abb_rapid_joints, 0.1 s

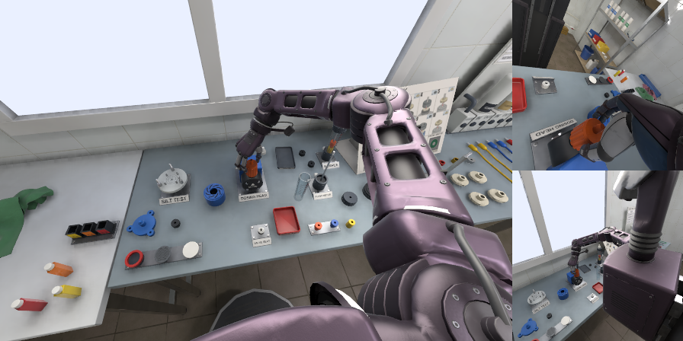R joints 90 37 -110 72 136 -68 -94, 507 -129 139, 0 0 -100, -40 92 0, 43, tips 14 11 105, 20 66 106, 5 66 105, -8 36 47, -18 35 43. Torso joints 762. Base. Head -18 52. Camera 124 -25 616, 58 -19 -79, -31 -95 0
MoveAbsJ [89.8,36.9,-110.3,71.7,135.9,-68.3,-94.1], vmax, fine, tool0;
g_MoveTo 42.7;
Set_thumb [13.6,11.0,104.7];
Set_index [19.7,66.3,105.9];
Set_middle [5.3,66.3,105.1];
Set_ring [-8.1,36.1,47.3];
Set_little [-18.3,34.7,43.2];
Set_torso [762.3];
Set_base [0.0,0.0,0.0];
Set_head [-17.9,52.0];

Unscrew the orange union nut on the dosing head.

MoveAbsJ [93.4,44.7,-115.3,86.4,130.9,-46.1,-67.2], vmax, fine, tool0;
g_MoveTo 50.1;
Set_thumb [12.6,8.0,104.7];
Set_index [19.7,70.3,105.9];
Set_middle [5.3,70.5,105.2];
Set_ring [-8.1,35.1,51.3];
Set_little [-18.3,33.6,46.1];
Set_torso [763.5];
Set_base [0.0,-0.1,0.0];
Set_head [-17.9,51.9];
